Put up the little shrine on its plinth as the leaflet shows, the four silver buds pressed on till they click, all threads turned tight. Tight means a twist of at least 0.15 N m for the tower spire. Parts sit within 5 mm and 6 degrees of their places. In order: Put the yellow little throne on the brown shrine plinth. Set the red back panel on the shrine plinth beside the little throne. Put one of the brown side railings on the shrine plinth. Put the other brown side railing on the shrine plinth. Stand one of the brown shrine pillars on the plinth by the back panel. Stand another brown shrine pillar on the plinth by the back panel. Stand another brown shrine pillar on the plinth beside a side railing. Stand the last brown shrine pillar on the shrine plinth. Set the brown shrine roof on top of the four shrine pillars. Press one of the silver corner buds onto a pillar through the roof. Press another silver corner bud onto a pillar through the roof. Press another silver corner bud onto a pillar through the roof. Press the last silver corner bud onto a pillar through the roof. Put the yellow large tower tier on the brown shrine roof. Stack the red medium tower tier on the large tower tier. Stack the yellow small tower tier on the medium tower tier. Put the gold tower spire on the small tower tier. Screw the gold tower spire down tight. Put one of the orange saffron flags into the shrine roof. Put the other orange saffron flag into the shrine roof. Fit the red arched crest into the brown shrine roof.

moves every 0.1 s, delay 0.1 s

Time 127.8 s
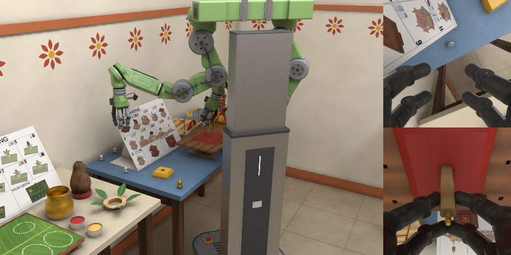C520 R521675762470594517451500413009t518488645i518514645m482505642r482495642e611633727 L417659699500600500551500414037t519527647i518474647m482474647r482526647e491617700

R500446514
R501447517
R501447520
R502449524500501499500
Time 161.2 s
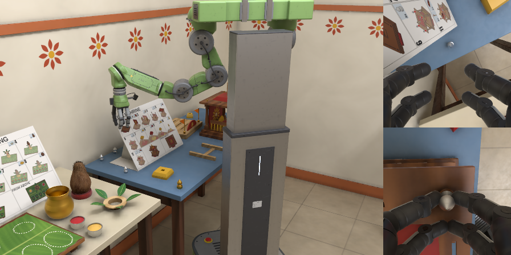C520 R587662853501600501586500449010t519487646i518513646m482506644r482494644e599606776 L417658699500600500551500414037t519527647i518474647m482474647r482526647e491617700

Rt500499500i500502500m500502500r500498500
Rt500498500i500502500m500502500r500498500
Rt500498500i500502500m500503500r500497500
Rt500494500i500505500m500507501r500493501
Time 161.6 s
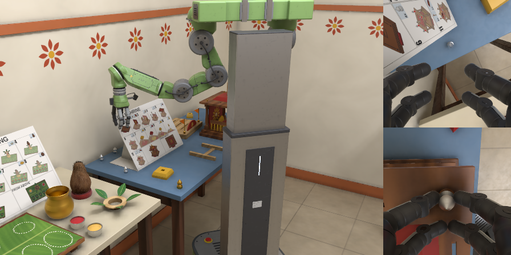C520 R587662853501600502586500449014t519485647i518515647m482508644r482492644e599607776 L417659699500600500551500414037t519527647i518474647m482474647r482526647e491617700

Rt500491500i500508500m500511502r500488502
R501499499t500494500m500511502r500489502
R501490499i500504500m500508502r500492502
R501480499m500505501r500495501
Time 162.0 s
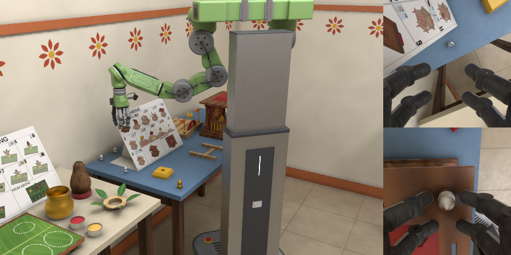C520 R587662853501600502586500449029t519477647i518522647m482519646r482481646e599607776 L417659699500600500551500414037t519527647i518474647m482474647r482526647e491617700

R500473499
R500473499
R500482499
hold
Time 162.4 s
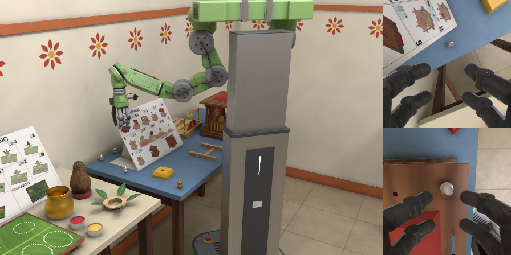C520 R587651853501600502586500449030t519477647i518523647m482522646r482477646e599602776 L417659699500600500551500414037t519527647i518474647m482474647r482526647e491617700

hold
hold
R507495495500505500500 L499497500501499499500t500498500i500501500m500501500r500499500
R516490490500510500500 L498494501501497498500
R530490481500515500500 L496496503501497498500
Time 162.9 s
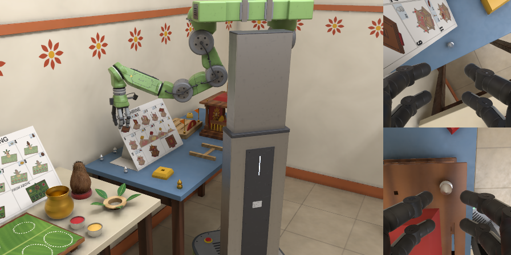C520 R588650852502600502585500447030t519477647i518523647m482522646r482477646e599601776 L417658699501600500551500414036t519526647i518474647m482474647r482526647e490617700

R543493474500520500500e508503489 L495499504501498498500e492491501
R551496469499520501500e518505474 Le496495501
R553500468499518501500 L500499501501499500500
R554503468499517500500
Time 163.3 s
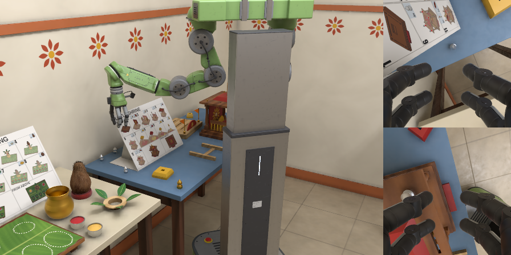C520 R605646843501600502568500427030t519477647i518523647m482523646r482477646e606603767 L415657701504600502554499416034t519525647i518474647m482475647r482525647e487613700

R554504469499516499500e514510478
R553505468499515499500e513514480
R553507467499514500500e512511481 Le501497500
R552507466499514500500e511506482
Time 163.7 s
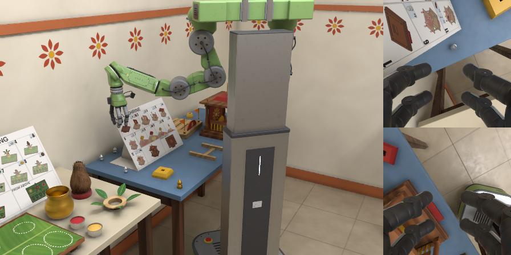C520 R628648829501600502548501412030t519477647i518523647m482523646r482477646e612607756 L415658701504600502555500416034t519525647i518474647m482475647r482525647e487614700

R552507465499514500500e509505483
R551508464499514499500
R550508463499514499500
R549509461499515500500
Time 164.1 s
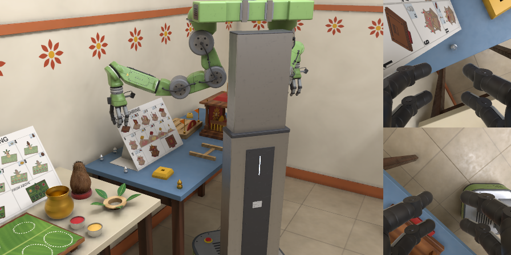C520 R650651815501600501529501404030t519477647i518523647m482523646r482477646e617610748 L415657701503600502554500416034t519525647i518474647m482475647r482525647e487613700

R547509460499515500500
R546509459499516499500
R544509457499517499500
R540508455500520500500
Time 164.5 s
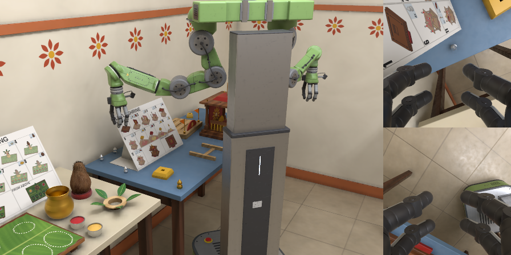C520 R671655798500600500506500400030t519477647i518523647m482523646r482477646e620612743 L415657701504600502554500416034t519525647i518474647m482475647r482525647e487613700

R536507457500521500500
R526505466499518499500
R516502478499513499500
R507501489499507500500
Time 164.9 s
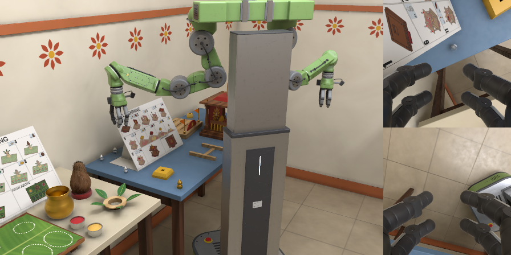C520 R686658781500600501478501403030t519477647i518523647m482523646r482477646e623614740 L415657701503600502554500416034t519525647i518474647m482475647r482525647e487613700

hold
hold
hold
hold
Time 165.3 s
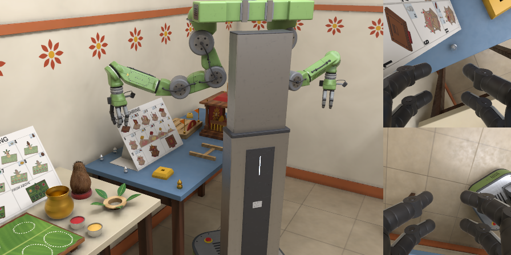C520 R687658779500600500471500404030t519477647i518523647m482523646r482477646e624614739 L415657701503600502554500416034t519525647i518474647m482475647r482525647e487613700

hold
L500500499
hold
R500500500
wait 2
R500500499 B499500499
B490501499
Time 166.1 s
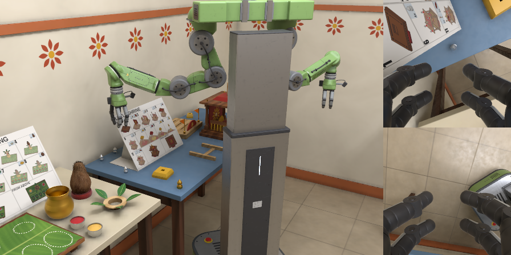C520 R687658779500600500472500404030t519477647i518523647m482523646r482477646e624614739 L415657701503600502554500416034t519525647i518474647m482475647r482525647e487613700

B476501499
L500499496 B465502500
B461502500
B467502499
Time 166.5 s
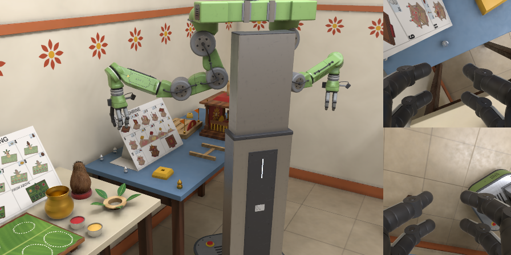C520 R690658769500600499472499404030t519477647i518523647m482523646r482477646e626614730 L417657691503600502554500416034t519525647i518474647m482475647r482525647e489613692

B482501499
hold
hold
hold
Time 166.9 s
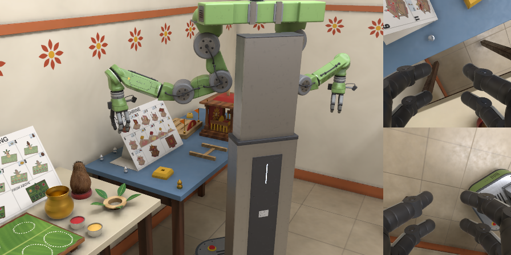C520 R692658759500600501471501404030t519477647i518523647m482523646r482477646e628614722 L419657682503600503554501416034t519525647i518474647m482475647r482525647e491613683

hold
hold
hold
R501499496
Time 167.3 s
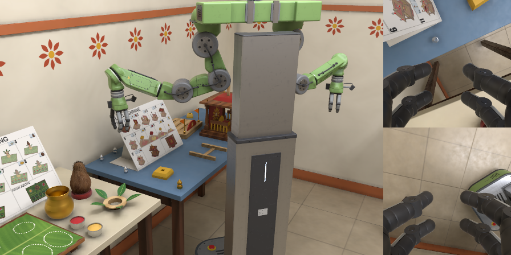C520 R691658762500600500471500404030t519477647i518523647m482523646r482477646e628614722 L419657685503600502554500416034t519525647i518474647m482475647r482525647e491613684

hold
hold
hold
R500503501 L500503500
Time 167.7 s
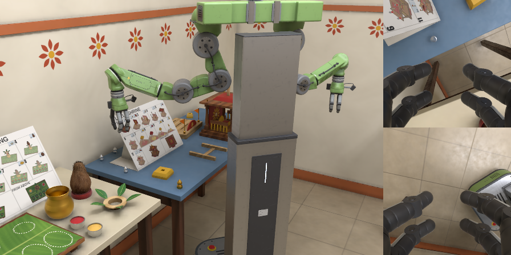C520 R691658761500600500471500404030t519477647i518523647m482523646r482477646e628614722 L419657684503600502554500416034t519525647i518474647m482475647r482525647e491613683

R501509498e500509500 L500508498e500509500
R501516498e500517500 L501516498e500516500
R500523498e499522500 L501523499e501522500
R500525500e499523499 L500525500e501524500
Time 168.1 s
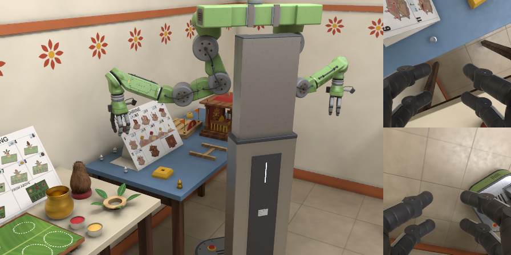C520 R692663761500600500471500404030t519477647i518523647m482523646r482477646e628618722 L419663684504600502554500416034t519525647i518474647m482475647r482525647e491617683

R500524500e500523500 L500524500e500524500
R500522500e500523500 L500522500e500522500
R500522500e500522500 L500522499e500522500
R500521499e500522500 L500521499e500522500
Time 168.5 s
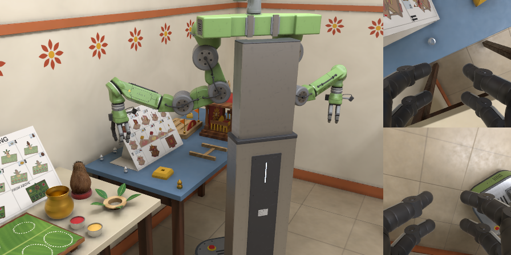C520 R692674761500600500471500404030t519477647i518523647m482523646r482477646e628628722 L419673684503600502554500416034t519525647i518474647m482475647r482525647e491627683

R500520499e500522500 L500520499e500521500
R500517499e500519500 L500517500e500519500
R500510500e501513500 L501511500e500513500
hold
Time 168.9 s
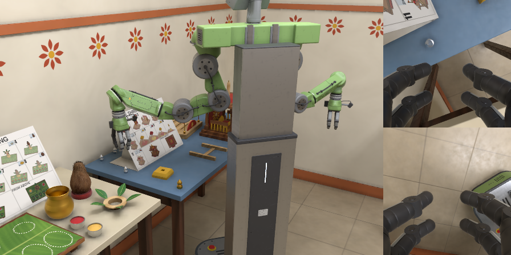C520 R691682761500600500471500404030t519477647i518523647m482523646r482477646e628637722 L419682684503600502554500416034t519525647i518474647m482475647r482525647e491636683

hold
L500500499
hold
hold
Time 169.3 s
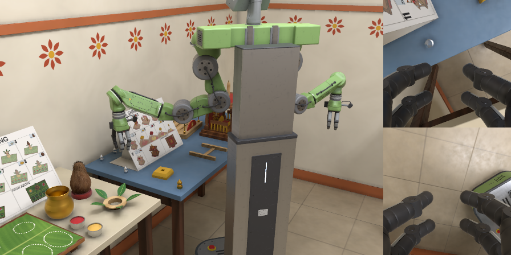C520 R691682761500600500471500404030t519477647i518523647m482523646r482477646e628639722 L419682684503600502554500416034t519525647i518474647m482475647r482525647e491638683

L497506504501499499500
L494513508501498498500
L492524510502497497500
L492534511502496497500
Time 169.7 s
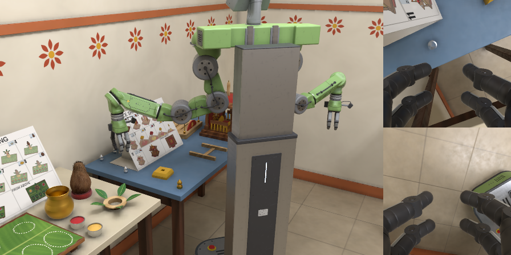C520 R691682761500600500471500404030t519477647i518523647m482523646r482477646e628639722 L417686687506600503556500417034t519525647i518474647m482475647r482525647e489638684

R500500499 L492539512502495497500
L493538511503496498500
L496531508503497499500
L499522505502498499500
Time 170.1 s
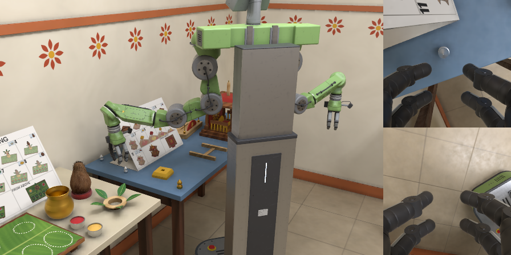C520 R691682761500600500471500404030t519477647i518523647m482523646r482477646e628639722 L414702692511599508561500421034t519525647i518474647m482475647r482525647e484643684

L500510502
L501503500500499501500
hold
hold
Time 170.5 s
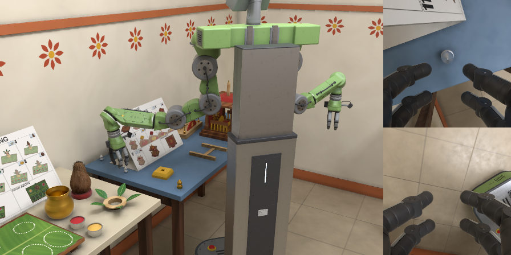C520 R691682761500600500471500404030t519477647i518523647m482523646r482477646e628639722 L414706693511599509562500422034t519525647i518474647m482475647r482525647e484645685

L502513502
L504526503
L504526503
L503519502e502510501
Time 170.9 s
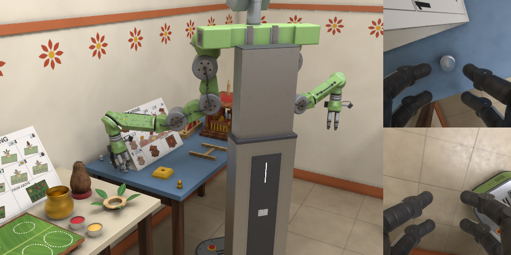C520 R691682761500600500471500404030t519477647i518523647m482523646r482477646e628639722 L415714694511599509562500422034t519525647i518474647m482475647r482525647e484647685

L502510500e502507500
L501503499e501503500
Le500500500
hold
hold
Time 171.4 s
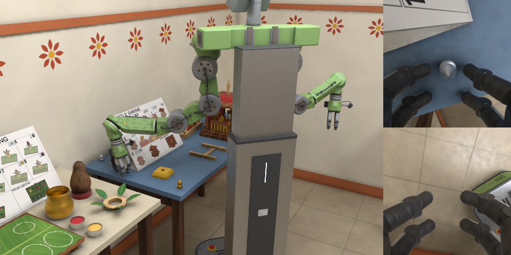C520 R691682761500600500471500404030t519477647i518523647m482523646r482477646e628639722 L415717694511599509562500422034t519525647i518474647m482475647r482525647e485650685

hold
Lt500493500i500506500m500505500r500494500
Lt500488500i500512500m500511500r500489500
Lt500488500i500513500m500512500r500488500
Lt500494500i500506500m500510500r500495500
Li500502500r500494500
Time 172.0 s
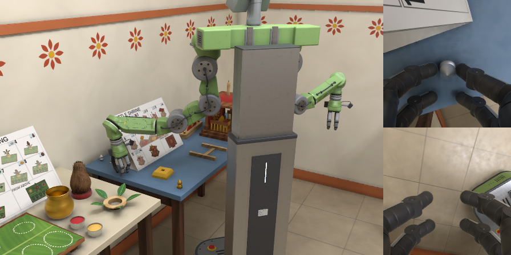C520 R691682761500600500471500404030t519477647i518523647m482523646r482477646e628639722 L415717694511599509562500422015t519514647i518484647m482483647r482517647e485650685

Lt500494498i500508497m500505498r500494498
Lt500487494i500519492m500513493r500484493
Lt500483492i500525488m500519490r500480490
L500494500t500486494i500521491m500512494r500488494
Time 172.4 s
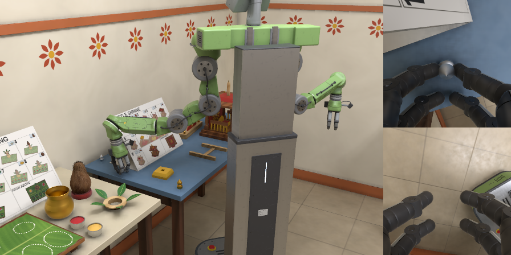C520 R691682761500600500471500404030t519477647i518523647m482523646r482477646e628639722 L415717694511599509562500422011t519512647i518485647m482492644r482508645e485650685

L500484500t500488494i500519492m500508496r500492496
L500470500i500518492
L499456500500499499500t500489495m500507497r500493497
L497444501t500488495r500492496
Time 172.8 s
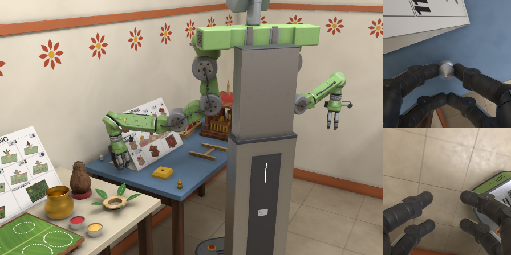C520 R691682761500600500471500404030t519477647i518523647m482523646r482477646e628639722 L415711694510599509562500422010t519512646i518486647m482494643r482506643e486647685

L495439502500498499500t500487495i500519492m500509496r500491496
L492437504
L490437506500498499500
L487438509500498499500
